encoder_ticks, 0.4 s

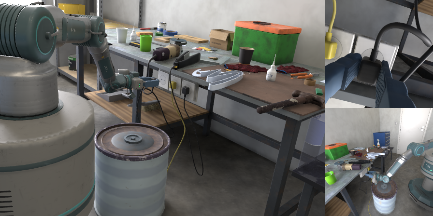R joints 4 91 49 53 -56 -31, 881 -218 615, 70 -71 -10, 71 70 0, 29. Torso joints 24. Camera -656 -370 1078, 93 6 -37, 9 -99 7
2089,3081,2607,2647,1406,1697,29,24

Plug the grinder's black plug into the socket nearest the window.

2096,3150,2502,2606,1374,1694,0,24
